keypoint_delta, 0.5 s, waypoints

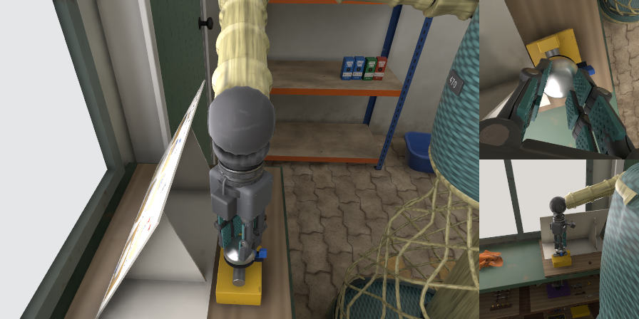R 0 443 356, -1 100 0, 78 1 -62, 30. Camera 580, 0 61 79, 100 0 0

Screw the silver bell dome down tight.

R500506499544500516455500488
